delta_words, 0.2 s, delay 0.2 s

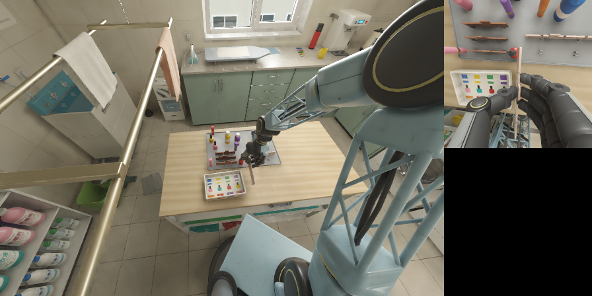R 162 723 448, -12 99 0, 99 12 9, 0, tips 0 -11 175, 30 10 178, 0 10 178, -30 10 178. Base. Head 31 53. Camera 874, 0 80 60, 100 0 0

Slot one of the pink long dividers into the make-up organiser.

R left 51 down 1 near 35 tipnear 2 ccw 39 tipleft 4t500527484i500485493m500485493r500485493 B500500500 E499500
